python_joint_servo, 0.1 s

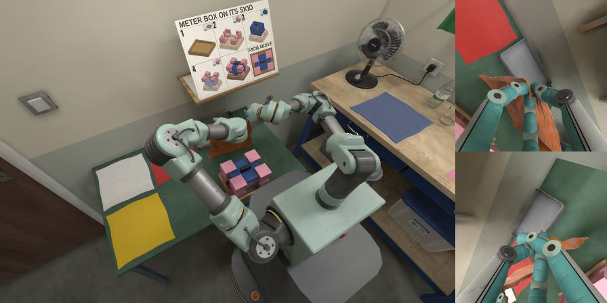R joints 88 24 -70 123 103 -141 -41, 548 -76 275, 75 -1 -66, -66 0 -75, 17, tips 0 12 140, 1 -15 142, 22 6 134. L joints 129 23 -122 125 -142 79 88, 550 90 269, 75 -1 -66, 66 0 75, 1, tips 0 7 148, 7 -6 148, -7 -6 148. Torso joints 323. Base. Camera -51 368 993, 51 -29 -81, -50 -87 0
right.servo_j([1.541, 0.417, -1.219, 2.152, 1.797, -2.463, -0.723])
right.gripper.move(0.017)
right.move_thumb(0.000, 0.012, 0.140)
right.move_index(0.001, -0.015, 0.142)
right.move_middle(0.022, 0.006, 0.134)
left.servo_j([2.259, 0.402, -2.128, 2.176, -2.473, 1.376, 1.529])
left.gripper.move(0.001)
left.move_thumb(0.000, 0.007, 0.148)
left.move_index(0.007, -0.006, 0.148)
left.move_middle(-0.007, -0.006, 0.148)
torso.move(0.323)
base.move(0.000, 0.000, 0.000)

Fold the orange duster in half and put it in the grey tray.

right.servo_j([1.513, 0.420, -1.205, 2.152, 1.746, -2.464, -0.752])
right.gripper.move(0.042)
right.move_thumb(0.000, 0.023, 0.130)
right.move_index(-0.030, -0.017, 0.118)
right.move_middle(0.025, -0.014, 0.122)
left.servo_j([2.248, 0.399, -2.136, 2.169, -2.502, 1.376, 1.540])
left.gripper.move(0.000)
left.move_thumb(0.000, -0.004, 0.142)
left.move_index(-0.005, 0.003, 0.140)
left.move_middle(0.006, 0.003, 0.140)
